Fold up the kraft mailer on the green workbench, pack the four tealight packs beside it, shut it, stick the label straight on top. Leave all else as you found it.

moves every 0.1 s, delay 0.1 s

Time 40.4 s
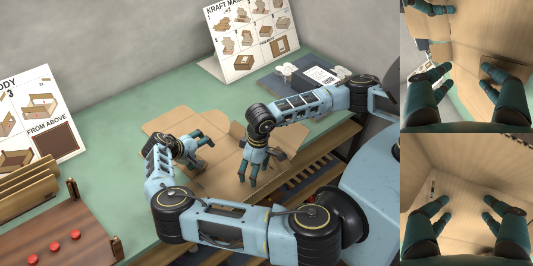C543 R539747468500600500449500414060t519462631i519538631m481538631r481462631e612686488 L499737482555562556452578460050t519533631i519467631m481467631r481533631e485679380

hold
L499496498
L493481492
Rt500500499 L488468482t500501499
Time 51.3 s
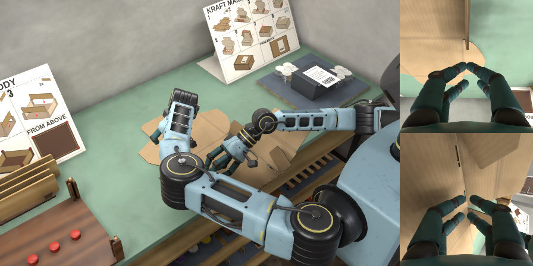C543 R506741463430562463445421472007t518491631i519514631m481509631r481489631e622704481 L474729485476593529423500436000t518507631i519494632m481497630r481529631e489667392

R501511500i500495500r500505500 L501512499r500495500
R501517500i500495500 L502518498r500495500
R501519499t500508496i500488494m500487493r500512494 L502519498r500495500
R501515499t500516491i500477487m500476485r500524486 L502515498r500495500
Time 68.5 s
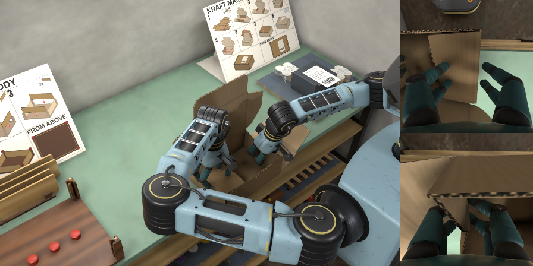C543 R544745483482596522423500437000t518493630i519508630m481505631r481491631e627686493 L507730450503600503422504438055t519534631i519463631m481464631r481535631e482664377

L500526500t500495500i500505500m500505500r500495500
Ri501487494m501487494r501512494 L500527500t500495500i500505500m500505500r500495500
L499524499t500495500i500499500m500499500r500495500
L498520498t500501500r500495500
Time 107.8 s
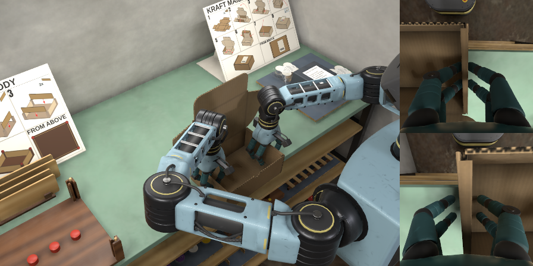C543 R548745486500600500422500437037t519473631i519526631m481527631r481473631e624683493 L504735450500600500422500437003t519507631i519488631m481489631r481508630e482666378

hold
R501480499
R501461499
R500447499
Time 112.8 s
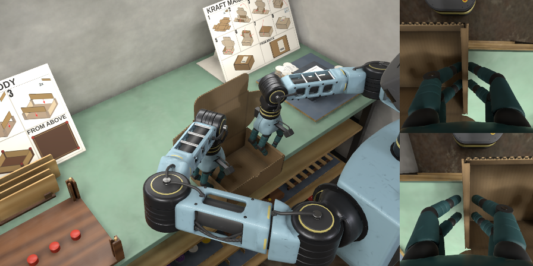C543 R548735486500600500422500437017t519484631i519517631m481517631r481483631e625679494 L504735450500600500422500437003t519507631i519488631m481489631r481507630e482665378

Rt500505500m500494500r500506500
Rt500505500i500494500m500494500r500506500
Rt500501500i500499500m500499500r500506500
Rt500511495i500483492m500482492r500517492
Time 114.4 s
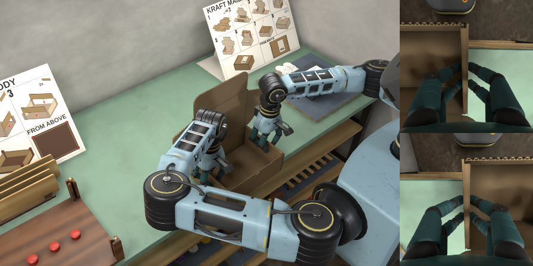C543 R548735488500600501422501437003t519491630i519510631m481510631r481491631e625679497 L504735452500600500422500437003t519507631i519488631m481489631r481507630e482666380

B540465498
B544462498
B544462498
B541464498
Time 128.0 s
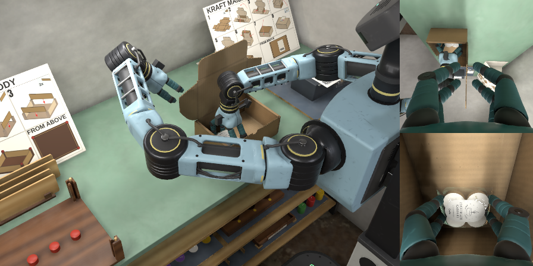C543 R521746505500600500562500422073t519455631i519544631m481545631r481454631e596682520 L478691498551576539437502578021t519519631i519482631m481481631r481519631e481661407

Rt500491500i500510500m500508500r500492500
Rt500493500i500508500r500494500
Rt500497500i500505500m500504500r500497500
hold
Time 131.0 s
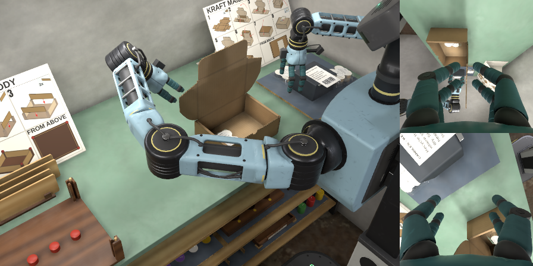C543 R577720551499600499510500401090t519447631i519553631m481553631r481447631e653670540 L478691498551576539437502578021t519519631i519482631m481481631r481519631e481661407

R508501542500530499500
R505501540501531499500
R505501540501531500500
R505501540501531500500
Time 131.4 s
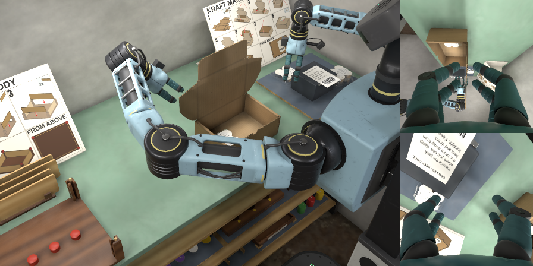C543 R581720568500600499469499405090t519447631i519553631m481553631r481447631e653670540 L478691498551577539437502578021t519519631i519482631m481481631r481519631e481661407

R505500540501531500500
R505500540501530500500
R505500540502530500500
R505501540502531500500
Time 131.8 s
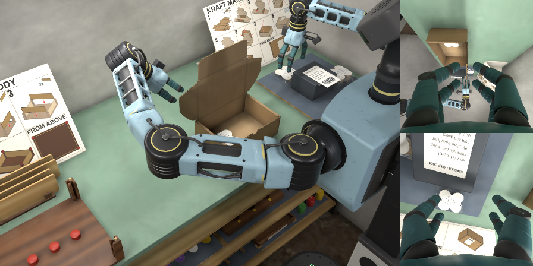C543 R583721583500600499436499423090t519447631i519553631m481553631r481447631e648670541 L478691498551577539437502578021t519519631i519482631m481481631r481519631e481661407

R504501538501529500500
R503500526501520500500
hold
hold
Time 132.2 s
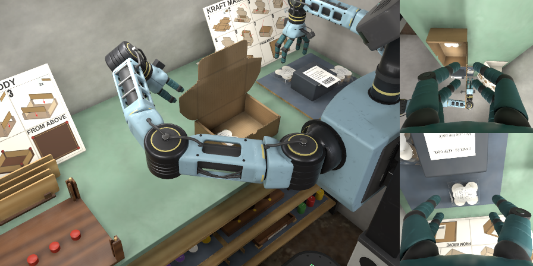C543 R584721595500600499416499446090t519447631i519553631m481553631r481447631e639669541 L478691498551577539437502578021t519519631i519482631m481481631r481519631e481661407

hold
hold
hold
hold
R500500498
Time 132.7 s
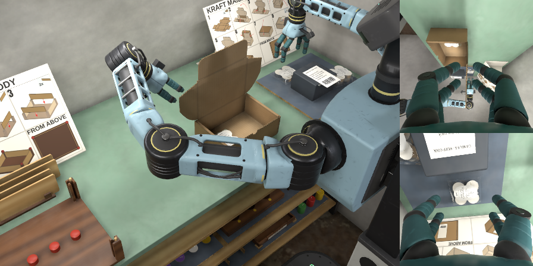C543 R584721595500600500415500447090t519447631i519553631m481553631r481447631e639669541 L478691498551577539437502578021t519519631i519482631m481481631r481519631e481661407

hold
R500500498
hold
hold
R501520499500496500500
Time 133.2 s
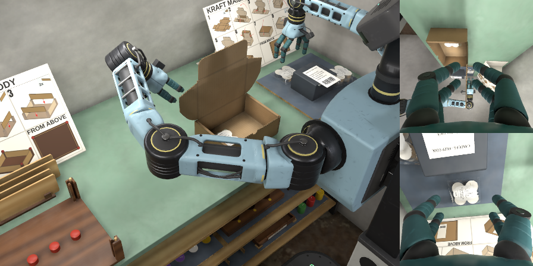C543 R584721595500600500415500447090t519447631i519553631m481553631r481447631e639669541 L478691498551577539438502578021t519519631i519482631m481481631r481519631e481661407

R501540499500492500500
R501550499500491500500
R500545500500493500500
R500538499
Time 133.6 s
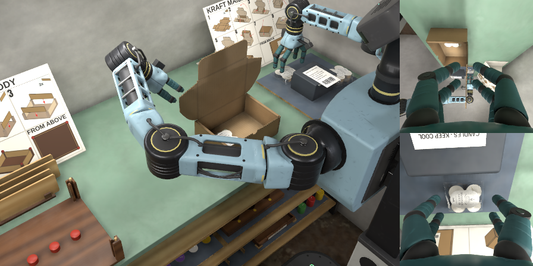C543 R584734595500600499420500440090t519447631i519553631m481553631r481447631e638673541 L478691498551577539437502578021t519519631i519482631m481481631r481519631e481661407

R501531499
R501519498
R501509499
hold
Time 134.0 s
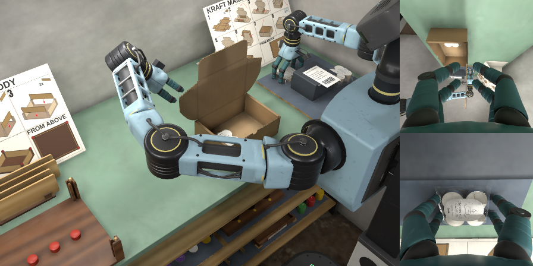C543 R584744595500600499421500438090t519447631i519553631m481553631r481447631e635678540 L478691498551577539437502578021t519519631i519482631m481481631r481519631e481661407

Rt500505500i500495500m500495500r500505500
Rt500511500i500489500m500489500r500511500
Rt500511500i500489500m500489500r500512500
Rt500511500i500489500m500489500r500512500
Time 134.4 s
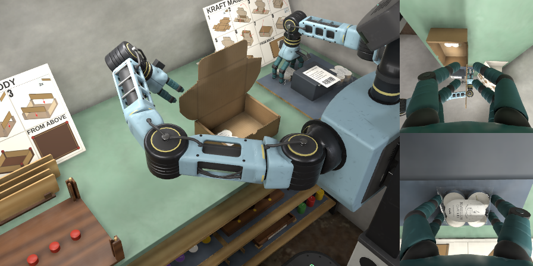C543 R584744595500600500421500438078t519453631i519547631m481547631r481453631e635678539 L478691498551576539437502578021t519519631i519482631m481481631r481519631e481661407

Rt500502500i500497500m500497500r500503500
Rt500507500i500489500m500488500r500511500
Rt500513499i500481499m500480499r500520499
Rt500514500i500479499m500478499r500522499
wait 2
R501481499
R501463499
R501449499
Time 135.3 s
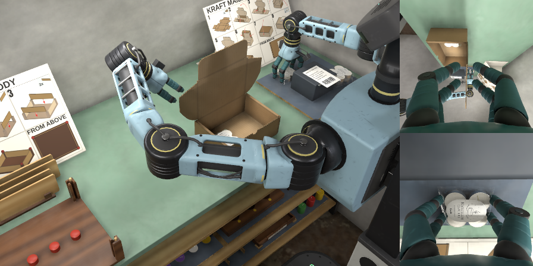C543 R584743595500600500421500438075t519455631i519545631m481546631r481454631e636678540 L478691498551576539437502578021t519519631i519482631m481481631r481519631e481661407

R501448496500499500500
R500451489500494500500
R499457480500487500500
R498471471500480500500
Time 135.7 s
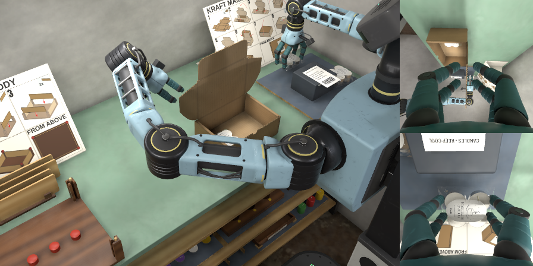C543 R584726594500600500423500437075t519455631i519545631m481546631r481454631e640671541 L478691498551576539438502578021t519519631i519482631m481481631r481519631e481661407

R497486465499476500500
R497496461499474500500
R497500460499473500500
R497501459499472500500
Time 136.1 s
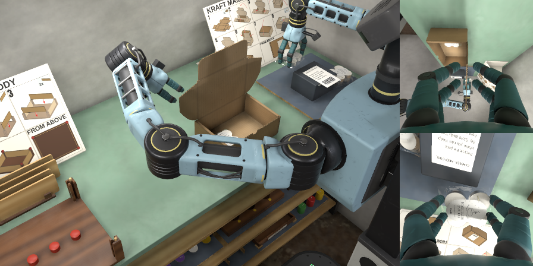C543 R582719584500600501442500419075t519455631i519545631m481546631r481454631e647669541 L478691498551576539438502578021t519519631i519482631m481481631r481519631e481661407

R496502459499472499500
R496502459499472499500
R496501459499472500500
R496501459499473500500
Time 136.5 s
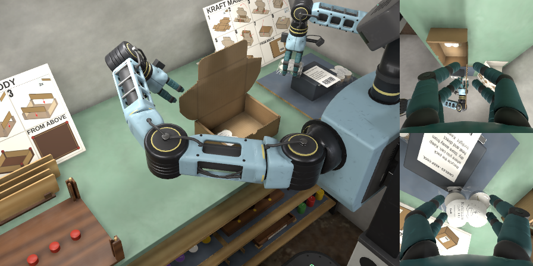C543 R581719571500600501468501405075t519455631i519545631m481546631r481454631e652670541 L478691498551576539438502578021t519519631i519482631m481481631r481519631e481661407

R495501459499473500500
R490501458499473500500
R483501457499472500500e487499502
R471501456499473500500
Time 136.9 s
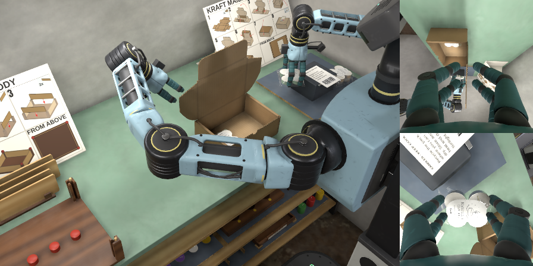C543 R579719555500600501505501400075t519455631i519545631m481546631r481454631e654671540 L478691498551576539438502578021t519519631i519482631m481481631r481519631e481661407

R460500456499474500500
R451499456499476500500
R446499456499477500500
R445500456500478500500
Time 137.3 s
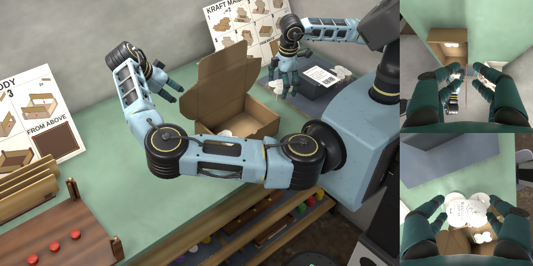C543 R566720540500600500537500407075t519455631i519545631m481546631r481454631e642671541 L478691498551577539437502578021t519519631i519482631m481481631r481519631e481661407

R446501457500479501500
R451506461500484501500
R458510466500490501500
R474509478
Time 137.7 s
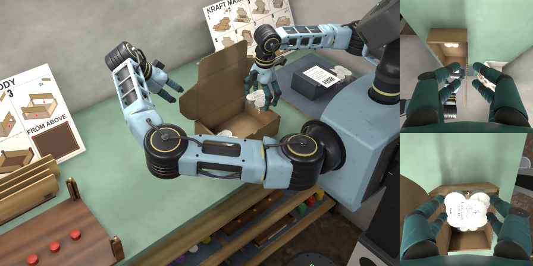C543 R546721525501600500559499419075t519455631i519545631m481546631r481454631e621672538 L478691498551577539438502578021t519519631i519482631m481481631r481519631e481661407

hold
hold
R502500500
hold
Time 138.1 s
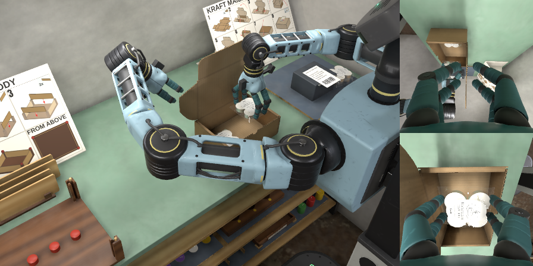C543 R539723520501600500562500422075t519455631i519545631m481546631r481454631e614673535 L478691498551576539437502578021t519519631i519482631m481481631r481519631e481661407

hold
R501499500
R501499501
hold
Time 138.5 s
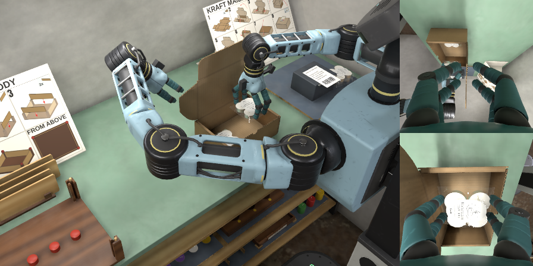C543 R539723519500600500562500422075t519455631i519545631m481546631r481454631e614673535 L478691498551576539438502578021t519519631i519482631m481481631r481519631e481661407

R502499501
hold
hold
hold
R501518500
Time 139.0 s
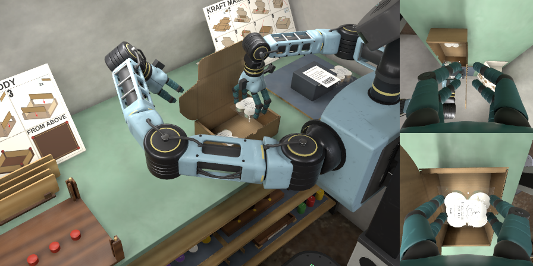C543 R539723520500600500562500422075t519455631i519545631m481546631r481454631e614673535 L478691498551576539438502578021t519519631i519482631m481481631r481519631e481661407

R501536500
R502550500
R502549500
R502542499
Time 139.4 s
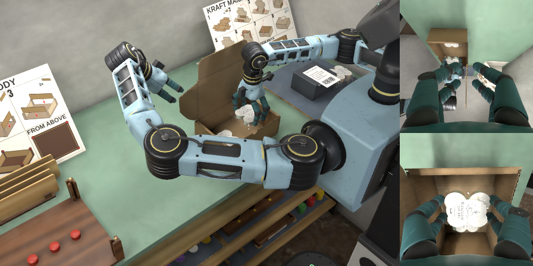C543 R539733520501600500562500422075t519455631i519545631m481546631r481454631e614677534 L478691498551576539437502578021t519519631i519482631m481481631r481519631e481661407

R502532499t500510500i500484500m500484500r500516500
R501518499t500503500i500495500m500495500r500505500
Rt500499500i500501500m500501500r500499500
Rt500497500i500503500m500503500r500497500
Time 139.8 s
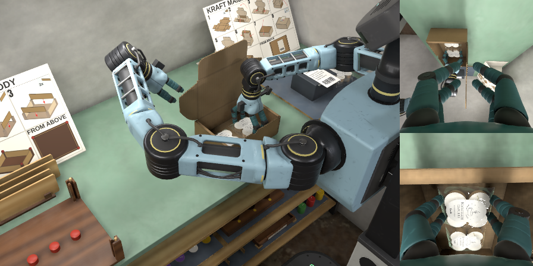C543 R539746520501600500562500422075t519454631i519546631m481546631r481454631e614683532 L478691498551576539437502578021t519519631i519482631m481481631r481519631e481661407

Rt500495500i500505500m500505500r500495500
R502500500t500494500i500507500m500506500r500494500
hold
Ri500503500
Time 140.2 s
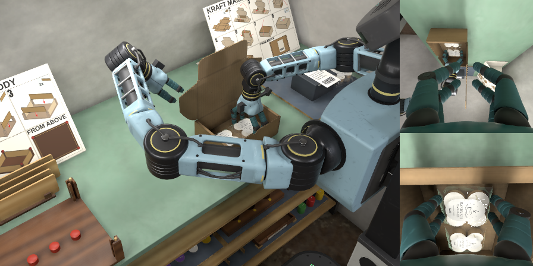C543 R539746520500600500562500422082t519450631i519549631m481549631r481451631e614683532 L478691498551576539437502578021t519519631i519482631m481481631r481519631e481661407

hold
hold
R501479500
R501458500
R501443500
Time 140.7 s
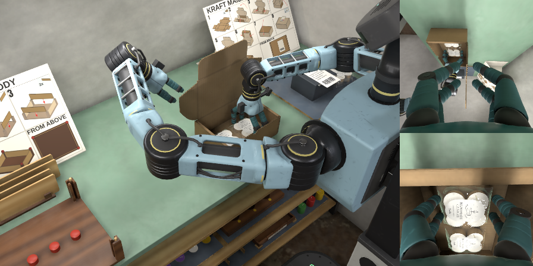C543 R539745520500600500562500422089t519448631i519553631m481553631r481447631e615682533 L478691498551576539438502578021t519519631i519482631m481481631r481519631e481661407

R503442501
R513447509500504500500
R526456518500509500500
R542472530499514500500
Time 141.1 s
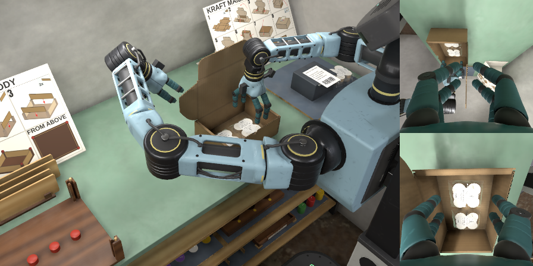C543 R540725521500600500561501421089t519447631i519553631m481553631r481447631e616674535 L478691498551576539438502578021t519519631i519482631m481481631r481519631e481661407

R554488539499518499500
R560499544499520499500
R562502546500521499500
R562503545500522499500
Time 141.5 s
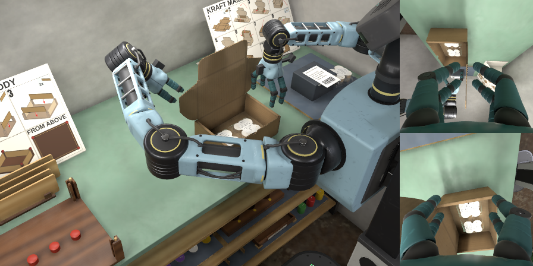C543 R556719533499600500545500411089t519447631i519553631m481553631r481447631e633672540 L478691498551576539438502578021t519519631i519482631m481481631r481519631e481661407

R561502545500523499500
R560502543500525499500
R559502541500528499500
R558501539500530499500
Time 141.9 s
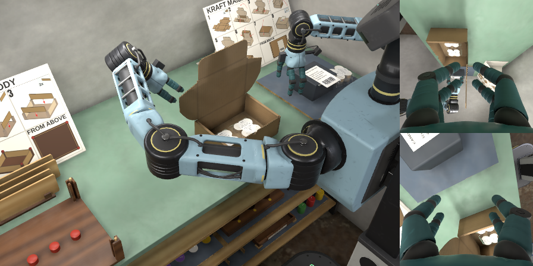C543 R578719549499600500518500402089t519447631i519553631m481553631r481447631e654671540 L478691498551576539438502578021t519519631i519482631m481481631r481519631e481661407

R556501538500531499500
R554501537500531499500
R553501536500531499500
R553501536500530499500
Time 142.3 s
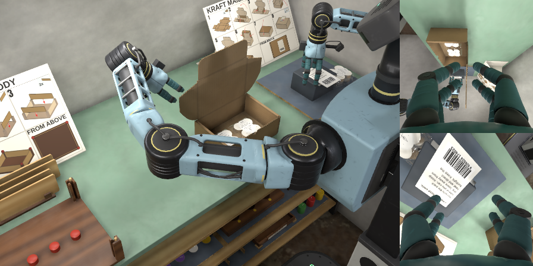C543 R598720563499600500481500402089t519447631i519553631m481553631r481447631e670669536 L478691498551576539438502578021t519519631i519482631m481481631r481519631e481661407

R553501535500530499500
R553500536501530500500
R553500536501531500500
R553500536501531499500
